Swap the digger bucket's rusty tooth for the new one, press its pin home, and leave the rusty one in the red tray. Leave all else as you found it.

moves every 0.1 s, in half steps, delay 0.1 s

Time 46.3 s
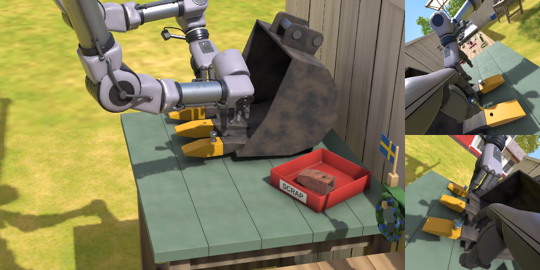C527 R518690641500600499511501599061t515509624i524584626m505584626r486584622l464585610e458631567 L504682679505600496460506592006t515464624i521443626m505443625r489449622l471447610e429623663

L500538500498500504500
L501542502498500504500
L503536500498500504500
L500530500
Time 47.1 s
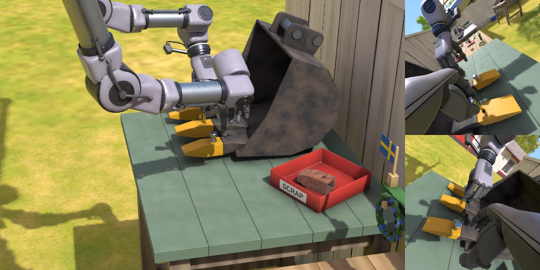C527 R518690641500600499512501599061t515509624i524584626m505584626r486584622l464585610e458631567 L504693679502600494460506592006t515464624i521443626m505443625r489449622l471447610e433620667

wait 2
L502504499503500500500
L502508499506500501500
L502510499
L500510500
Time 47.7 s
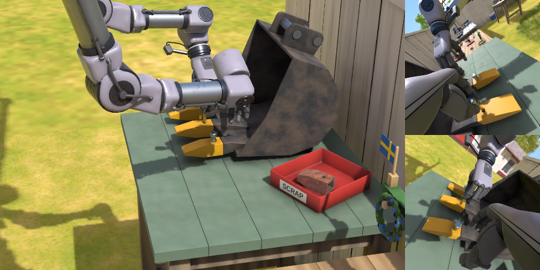C527 R518690641500600499512501599061t515509624i524584626m505584626r486584622l464585610e458631567 L505695679501600496460504592006t515464624i521443626m505443625r489449622l471447610e434620666

L500508500
L500508500
L502510499
L501510502
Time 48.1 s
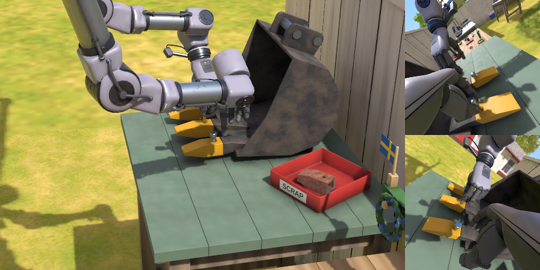C527 R518690641500600499512501599061t515509624i524584626m505584626r486584622l464585610e458631567 L504697679501600496460504592006t515464624i521443626m505443625r489449622l471447610e434619666

hold
hold
hold
L499510498t503475490i499515494m500513493
